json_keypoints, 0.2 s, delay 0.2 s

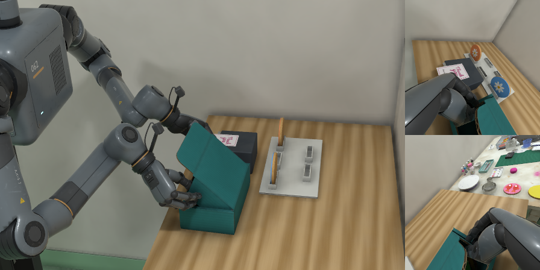R 461 -19 899, 67 46 -58, 26 -88 -39, 6, tips 16 31 124, 24 53 125, 6 54 126, -13 41 62. L 475 193 901, 63 -51 -58, -34 -86 39, 4, tips 16 -35 124, 24 -54 125, 6 -56 125, -13 -41 61. Base. Camera 726 -1244 1781, -16 85 -50, 99 16 -4
{"right": {"points": [380.7, -74.2, 968.5, 458.1, -7.7, 904.1, 464.9, -30.6, 893.8], "thumb": [16.5, 30.9, 124.2], "index": [24.0, 52.6, 124.7], "middle": [5.6, 54.3, 125.6], "ring": [-13.3, 41.4, 62.0]}, "left": {"points": [399.7, 254.3, 970.8, 471.3, 182.4, 905.6, 479.3, 203.0, 896.2], "thumb": [15.6, -34.5, 124.4], "index": [24.1, -54.3, 125.4], "middle": [5.6, -55.9, 125.3], "ring": [-13.3, -41.3, 61.5]}, "base": [0.0, 0.0, 0.000]}

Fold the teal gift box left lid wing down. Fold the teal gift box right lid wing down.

{"right": {"points": [378.6, -75.9, 961.3, 457.5, -11.2, 897.3, 463.0, -28.7, 889.4], "thumb": [18.7, 38.9, 122.8], "index": [23.9, 49.5, 124.5], "middle": [5.6, 49.6, 123.2], "ring": [-13.3, 41.4, 62.1]}, "left": {"points": [398.0, 254.6, 963.5, 471.1, 183.6, 899.3, 478.1, 200.6, 891.5], "thumb": [18.0, -41.1, 123.0], "index": [23.9, -50.8, 124.7], "middle": [5.6, -52.8, 124.0], "ring": [-13.3, -41.3, 61.3]}}
